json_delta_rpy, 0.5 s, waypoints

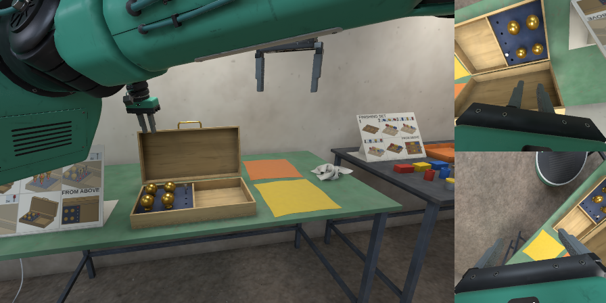R 406 -434 477, 0 0 -100, 0 100 0, 110. L 472 101 317, 21 5 -98, -27 96 -1, 27. Base. Camera -116 -583 494, 82 48 -30, 50 -87 -2

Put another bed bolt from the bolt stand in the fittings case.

{"right": {"position": {"x": 0.0, "y": 0.1, "z": 0.1}, "rotation": {"roll": -0.1, "pitch": 0.0, "yaw": 0.0}}, "left": {"position": {"x": -28.4, "y": 185.1, "z": 26.2}, "rotation": {"roll": 0.5, "pitch": 0.1, "yaw": 0.0}}}
